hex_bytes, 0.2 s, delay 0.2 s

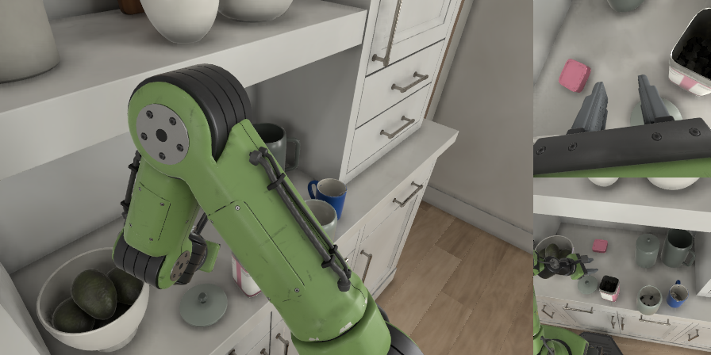R -132 549 474, -6 73 68, 96 23 -16, 42. Camera 1594, 1 61 79, 100 -2 0

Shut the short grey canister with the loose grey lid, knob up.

73D82E7DB7E980E7078D8
